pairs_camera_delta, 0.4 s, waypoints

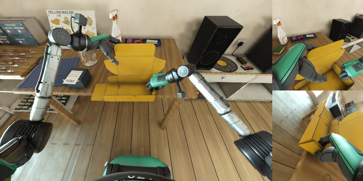R 114 -5 595, 6 36 93, -99 -7 9, 6, tips 14 47 123, 23 66 124, 6 68 124, -10 44 56, -22 42 50. L -77 -166 465, 68 49 55, -22 85 -48, 80, tips 15 1 124, 24 -95 125, 6 -94 125, -10 -40 66, -21 -39 59. Base. Head 3 43. Camera 1260, -1 -61 -79

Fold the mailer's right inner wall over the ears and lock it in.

R: position x=+8 y=+0 z=-2 rotation rx=+0.0 ry=+0.0 rz=+0.0 grip=-6 thumb thumb_x=+2 thumb_y=+11 thumb_z=-4 index index_x=+0 index_y=-3 index_z=+0 middle middle_x=+0 middle_y=-2 middle_z=+0 ring ring_x=-1 ring_y=+0 ring_z=+0 little little_x=+0 little_y=+0 little_z=+0 | L: position x=-27 y=-22 z=+16 rotation rx=+0.0 ry=-2.4 rz=-3.1 grip=-1 thumb thumb_x=+0 thumb_y=+0 thumb_z=+0 index index_x=+0 index_y=+1 index_z=+1 middle middle_x=+0 middle_y=+1 middle_z=+0 ring ring_x=+0 ring_y=+0 ring_z=+0 little little_x=+0 little_y=+0 little_z=+0
